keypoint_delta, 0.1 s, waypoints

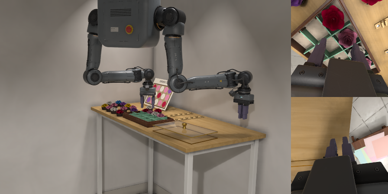R 523 413 1889, 0 100 0, 67 0 -74, 16. L 20 442 2298, 0 100 -1, 97 0 -24, 60. Base. Camera 1299, 0 16 99, 100 -1 0

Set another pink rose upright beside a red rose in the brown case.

R500500500500500500500500500 L485499521499501503499500502 B500500500
